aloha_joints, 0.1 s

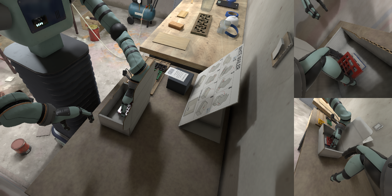R joints 22 47 -4 104 104 -91 -6, 468 -272 151, 8 12 -99, 56 82 14, 66, tips 13 0 104, 17 79 105, 3 79 105. L joints 57 9 -42 53 91 -75 -30, 522 -49 30, 0 0 -100, -9 100 0, 76, tips 12 6 104, 17 -83 106, 4 -82 105. Torso joints 324. Base. Camera 810 -451 665, -28 60 -75, 87 49 6
[0.993, 0.155, -0.725, 0.926, 1.589, -1.311, -0.522, 0.94, 0.012, 0.006, 0.104, 0.017, -0.083, 0.106, 0.004, -0.082, 0.105, 0.387, 0.822, -0.062, 1.815, 1.821, -1.588, -0.096, 0.82, 0.013, 0.000, 0.104, 0.017, 0.079, 0.105, 0.003, 0.079, 0.105, 0.324, 0.000, 0.000, 0.000]

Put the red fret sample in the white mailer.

[0.993, 0.155, -0.725, 0.926, 1.589, -1.311, -0.522, 0.96, 0.013, 0.006, 0.104, 0.017, -0.084, 0.106, 0.004, -0.083, 0.105, 0.387, 0.822, -0.062, 1.815, 1.822, -1.588, -0.096, 0.82, 0.013, 0.000, 0.104, 0.018, 0.078, 0.106, 0.003, 0.079, 0.105, 0.324, 0.000, 0.000, 0.000]
